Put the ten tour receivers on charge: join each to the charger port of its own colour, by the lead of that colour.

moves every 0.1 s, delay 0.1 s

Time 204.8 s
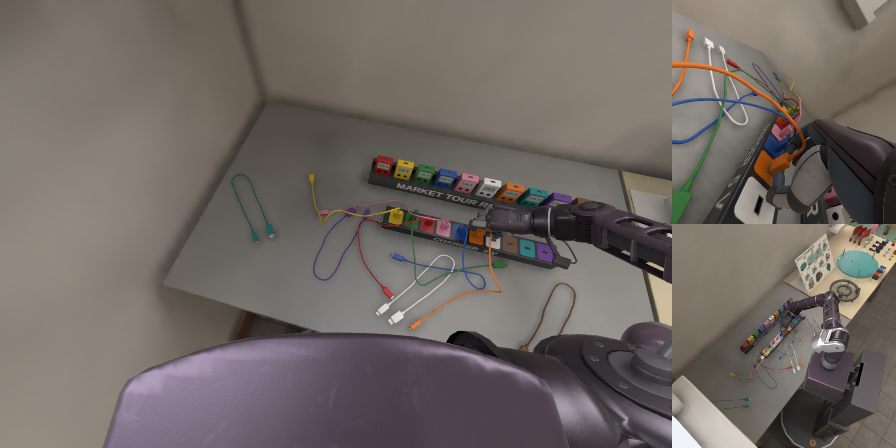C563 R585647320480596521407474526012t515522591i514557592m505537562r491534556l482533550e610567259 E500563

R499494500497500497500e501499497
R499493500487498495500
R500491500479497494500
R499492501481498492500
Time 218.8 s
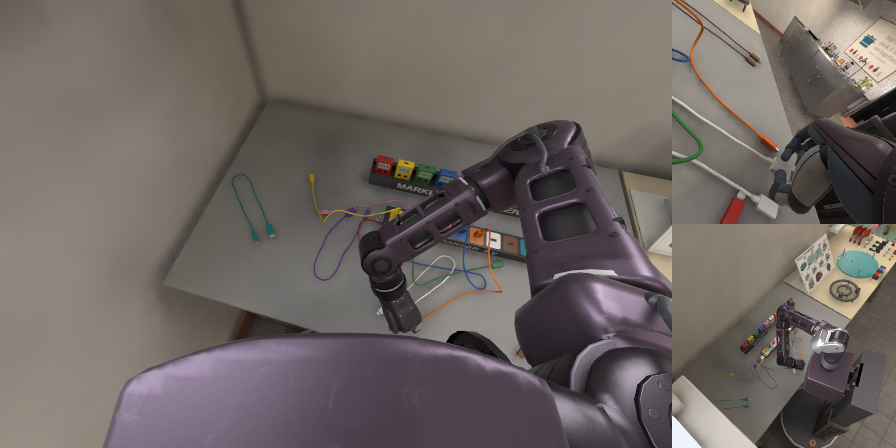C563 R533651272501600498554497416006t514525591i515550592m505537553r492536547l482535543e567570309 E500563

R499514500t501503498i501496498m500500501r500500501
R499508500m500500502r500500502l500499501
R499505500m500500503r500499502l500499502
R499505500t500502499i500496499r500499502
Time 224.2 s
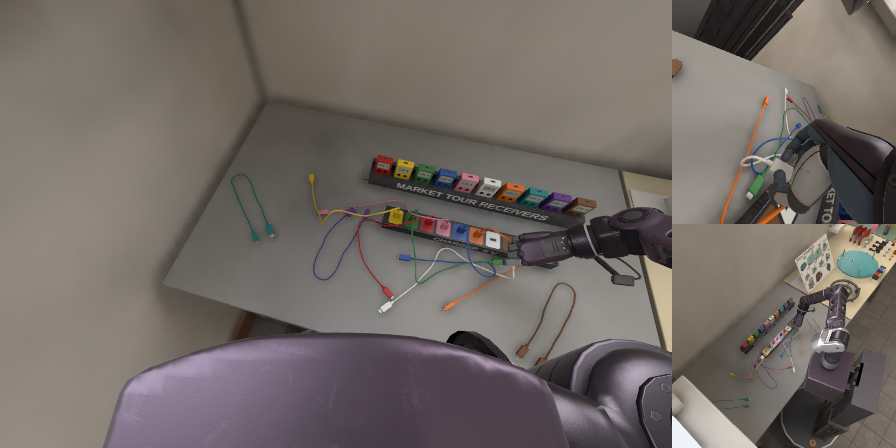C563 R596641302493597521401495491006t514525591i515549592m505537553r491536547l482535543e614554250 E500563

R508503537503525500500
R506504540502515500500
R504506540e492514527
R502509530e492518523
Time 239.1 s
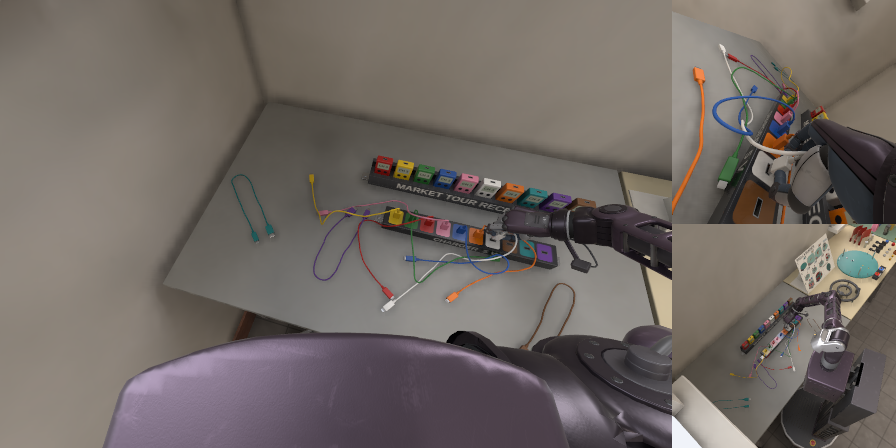C563 R595647318486598516409481536005t514525591i516549593m505537553r491536547l482535543e611566257 E500563

R500501501500497500500e498507501
R500501500500499500500
R499501498500503500500
R498500498500505500500
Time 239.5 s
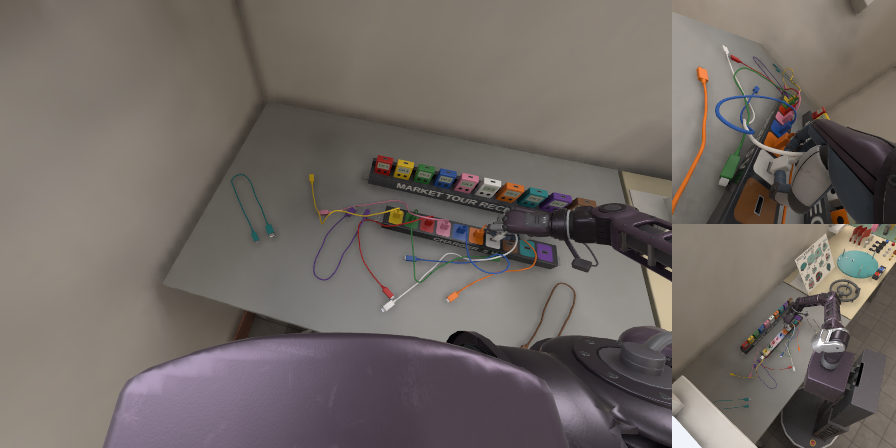C563 R595647318485598516408481534005t514525591i516549593m505537553r491536547l482535543e611567257 E500563

R497500499500504500500
R497500501500501500500
R498500502500498500500
R500501502
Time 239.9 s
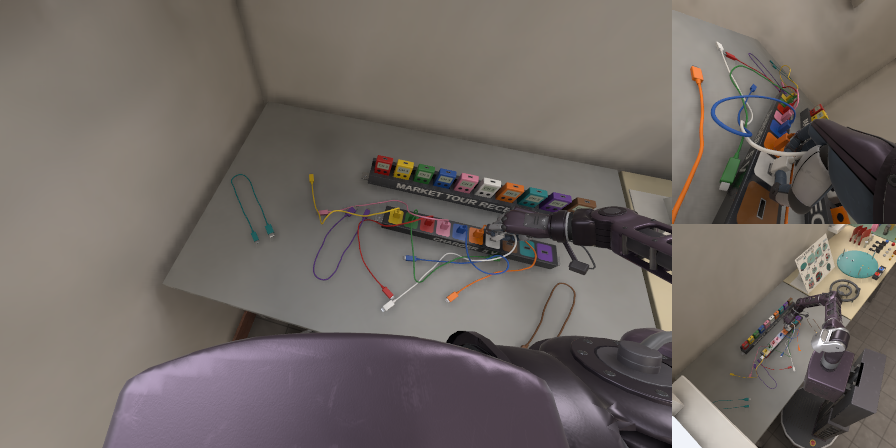C563 R594647318486598517409480538005t513525591i516549593m505537553r491536547l482535543e611566256 E500563

hold
R500501500
R499501499
R499502499
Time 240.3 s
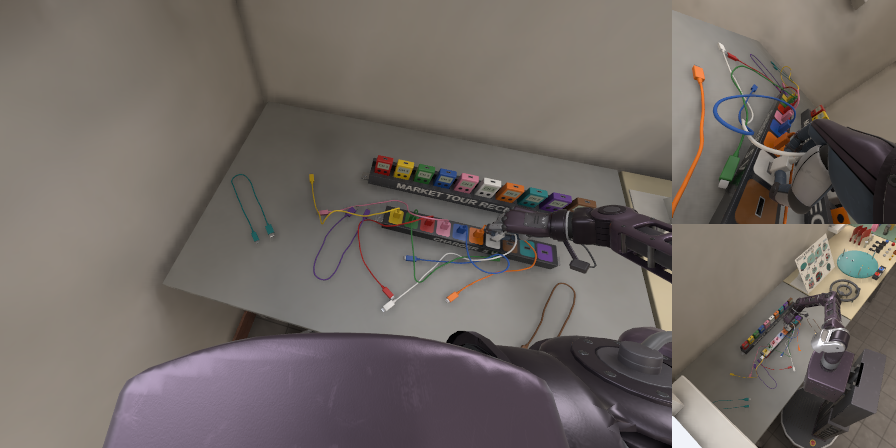C563 R595648318485598516409480536005t513525591i516549593m505537553r491536547l482535543e611567257 E500563

R499502499500499499500e499505498
R499502500
hold
hold
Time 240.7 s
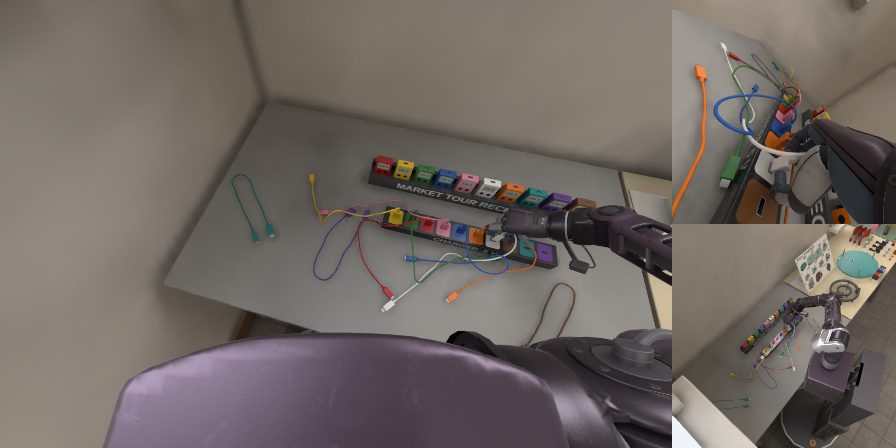C563 R595648318486598516408481535005t513525591i516549593m505537553r491536547l482535543e611568256 E500563

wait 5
R499500500
hold
hold
R499500500500500501500t503519489i503481487
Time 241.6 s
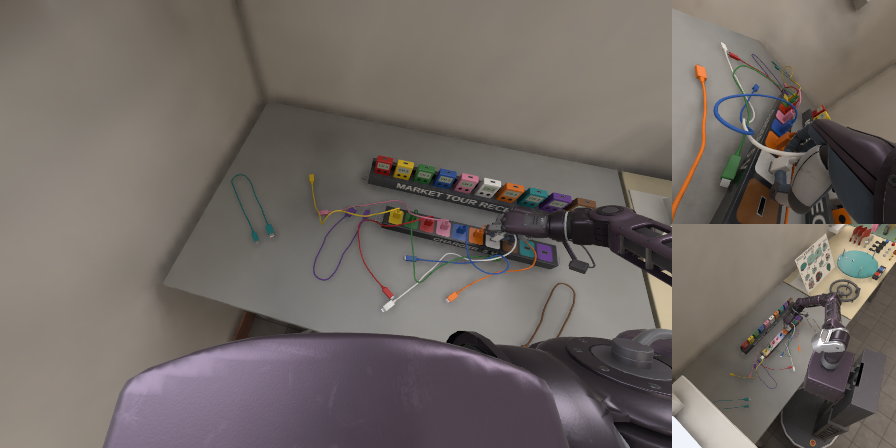C563 R595648318486598516408481535005t513525591i516549593m505537553r491536547l482535543e611568256 E500563

R500501500t501509496i501491495
R500501500501500502500t500499500i500501500
R500500499501500503500t500497500i500503500e499507498
R501500500501501504500t500495500i500505500e498509498
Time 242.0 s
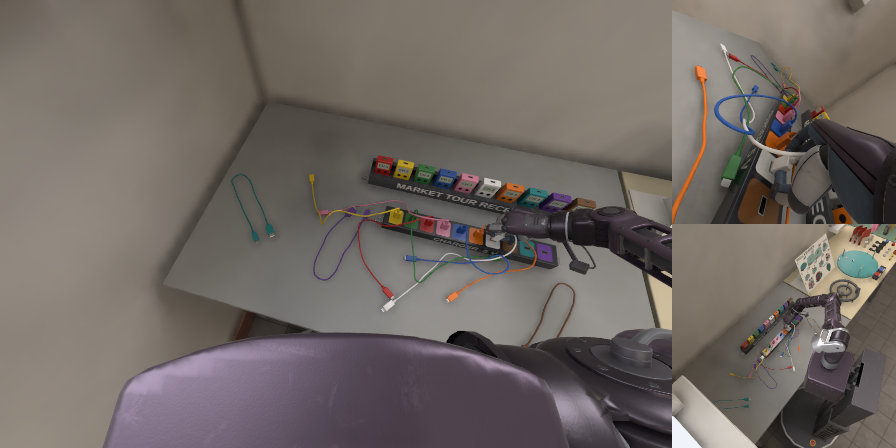C563 R595648318484597517409479535007t513525591i515550593m505537553r491536547l482535543e611569256 E500563

R501500500501500505500t500494500i499507499m500500503r500498502l500500501
R500499500502500504500t500498500m500500505r500499503l500499505
R499499500501500504500t501502500i499502499m500500505r500498505
R499498499m500500505r500500504l500499502
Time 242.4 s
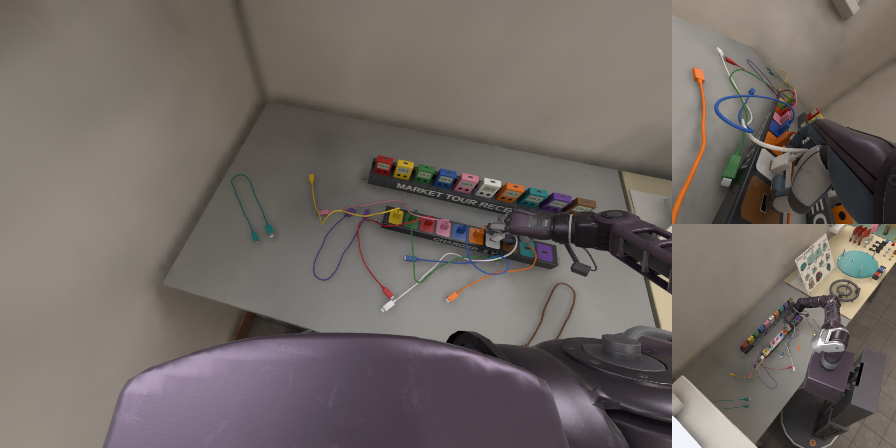C563 R595648318478596519410473535015t513520591i515557592m505537557r491535550l482534546e610572256 E500563

R499497500m500500504r500500502l500500501e499505497
R499496500m500499504r500500502l500500501
R499495499499499498500
R498490498490493494500m500500501r500500502l501500501
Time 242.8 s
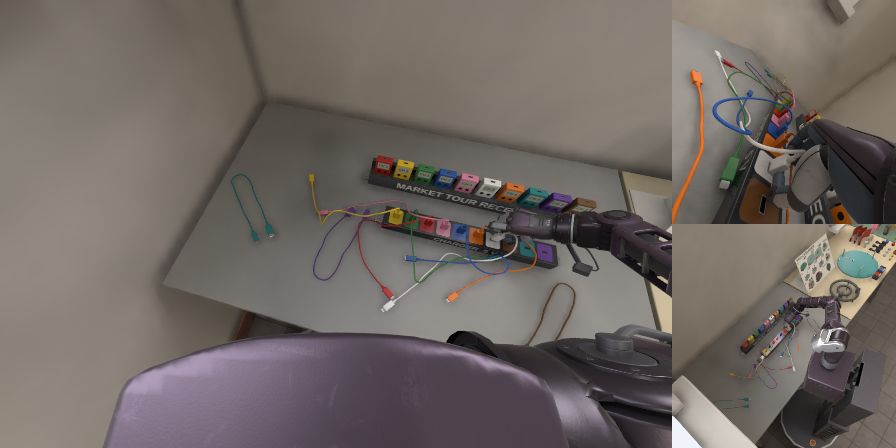C563 R595647318477596518411472535012t514522591i514557592m505537562r492535553l481534548e610573255 E500563

R497487498482488490500l501500501
R497488499484490488500r500500501
R497492500491495488500l500500501
R498495499496499492500r500499501
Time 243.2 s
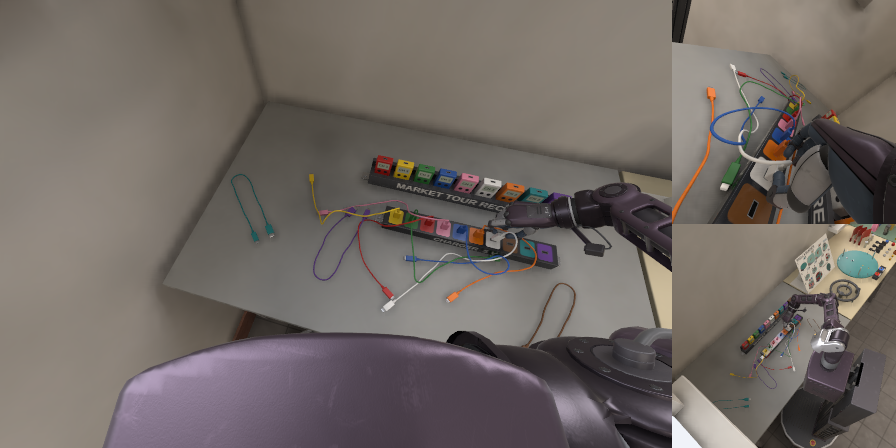C563 R595643317490600498404491527012t514522591i514557592m505537562r492535555l482533549e610569258 E500563

hold
R499499500l500499501
hold
hold
